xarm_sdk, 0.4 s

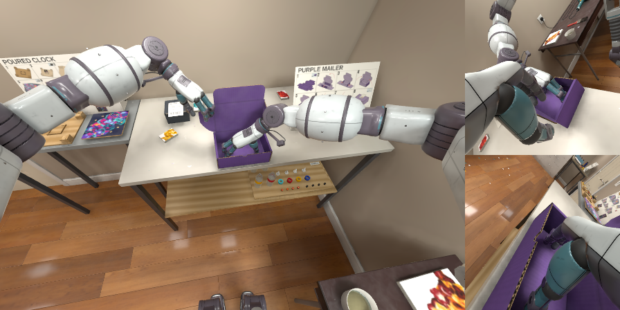R 637 -83 869, 18 3 -98, -8 100 1, 119, tips 21 -14 152, 29 130 154, 5 130 153. L 712 90 1040, 4 -18 -98, 53 84 -13, 51, tips 21 -22 153, 30 -94 155, 6 -94 155. Base. Head -4 53. Camera 135 -5 1512, 60 -4 -80, -7 -100 0
right.set_servo_cartesian([637.2, -83.1, 868.6, 179.2, 10.3, -175.4])
right.set_gripper_position(850)
right.move_thumb(20.7, -14.2, 151.6)
right.move_index(29.0, 129.6, 153.5)
right.move_middle(5.3, 130.0, 153.5)
left.set_servo_cartesian([711.9, 90.1, 1040.3, -172.2, 7.7, 148.9])
left.set_gripper_position(367)
left.move_thumb(21.5, -22.3, 153.1)
left.move_index(29.9, -94.0, 154.9)
left.move_middle(6.1, -94.1, 154.5)
base.move(0.0, 0.0, 0.0)
head.move(-4.0, 52.8)

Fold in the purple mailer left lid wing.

right.set_servo_cartesian([636.8, -83.4, 860.7, 179.9, 10.0, -175.3])
right.move_thumb(21.3, -13.3, 152.1)
right.move_index(29.4, 130.2, 153.5)
right.move_middle(5.8, 130.4, 153.9)
left.set_servo_cartesian([716.8, 44.9, 1032.1, -175.0, 14.2, 151.3])
left.set_gripper_position(425)
left.move_thumb(21.3, -16.8, 153.1)
left.move_index(29.9, -99.4, 154.9)
left.move_middle(6.0, -99.6, 154.5)
base.move(0.1, 0.2, 0.0)
